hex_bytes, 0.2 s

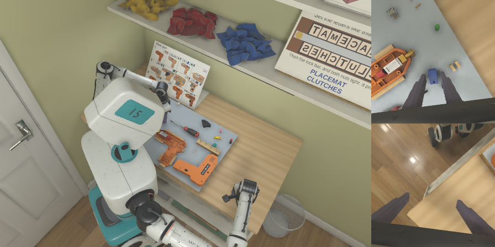R 290 1255 449, 0 100 0, -10 0 100, 128. L -85 1295 1021, 0 100 0, -49 0 87, 38. Base. Camera 1342, 3 79 61, 100 -4 0

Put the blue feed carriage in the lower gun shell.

800800800800800800000804802843800800800B3A800800800
